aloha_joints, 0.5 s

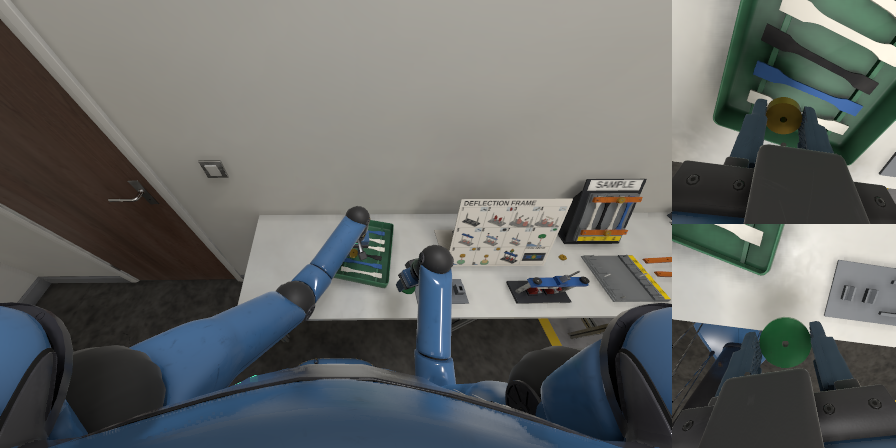R joints 6 -9 126 3 -111 -24, 385 -237 170, 11 3 -99, 32 -95 0, 51. L joints -32 32 60 0 -92 32, 540 -68 106, 0 0 -100, 1 -100 0, 34. Torso joints 830. Base. Head 0 54. Camera 104 2 896, 59 0 -81, 0 -100 0
[-0.554, 0.554, 1.053, 0.003, -1.606, 0.566, 0.36, 0.109, -0.148, 2.191, 0.051, -1.940, -0.417, 0.54, 0.830, 0.000, 0.000, 0.000, 0.001, 0.942]

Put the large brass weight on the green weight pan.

[-0.555, 0.556, 1.049, 0.002, -1.605, 0.567, 0.00, 0.113, -0.148, 2.190, 0.053, -1.940, -0.420, 0.43, 0.830, -0.007, -0.099, 0.004, 0.001, 0.942]
